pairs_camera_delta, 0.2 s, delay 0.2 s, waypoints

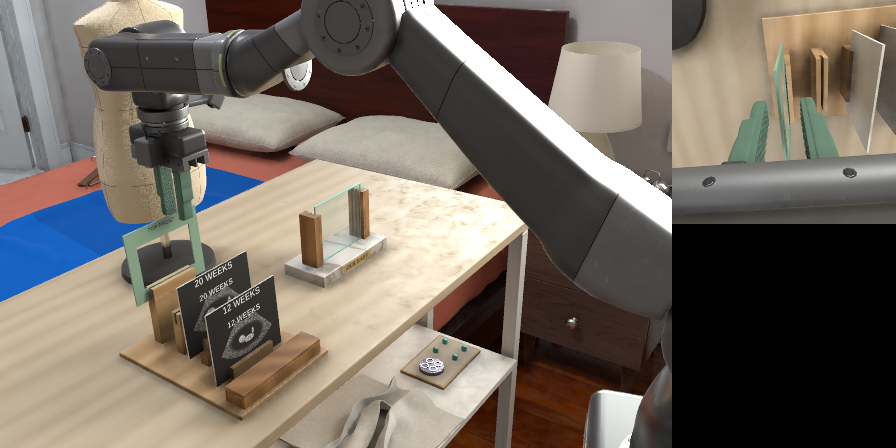R -230 -23 1018, 4 91 41, 79 23 -57, 26. Camera 1374, -4 -91 -42

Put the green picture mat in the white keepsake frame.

position x=+0 y=+3 z=+1 rotation rx=-0.3 ry=+0.5 rz=+0.1 grip=-26
